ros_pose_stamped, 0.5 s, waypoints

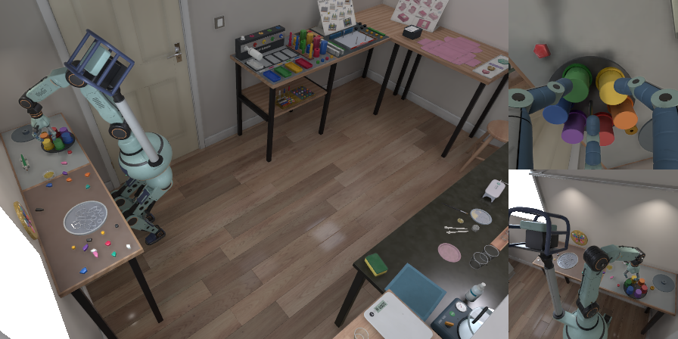R 322 -208 103, 0 0 -100, 54 -84 0, 55, tips 0 -35 147, 31 18 147, -31 17 146. Base. Camera 294 1712 1411, -42 -56 -71, -80 59 1
pose: {position: {x: 0.3220, y: -0.2082, z: 0.1028}, orientation: {x: 0.959, y: 0.283, z: 0.002, w: 0.001}}
gripper: {position: 0.0551}
thumb: {thumb_x: 0.0000, thumb_y: -0.0354, thumb_z: 0.1469}
index: {index_x: 0.0310, index_y: 0.0179, index_z: 0.1467}
middle: {middle_x: -0.0308, middle_y: 0.0175, middle_z: 0.1463}
base: {forward: 0.0000, left: 0.0000, turn_left: 0.000}

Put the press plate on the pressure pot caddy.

pose: {position: {x: 0.3943, y: -0.2911, z: 0.0960}, orientation: {x: 0.959, y: 0.283, z: 0.002, w: 0.000}}
thumb: {thumb_x: 0.0000, thumb_y: -0.0353, thumb_z: 0.1470}
index: {index_x: 0.0309, index_y: 0.0177, index_z: 0.1469}
middle: {middle_x: -0.0312, middle_y: 0.0183, middle_z: 0.1462}
base: {forward: 0.0001, left: -0.0001, turn_left: 0.000}
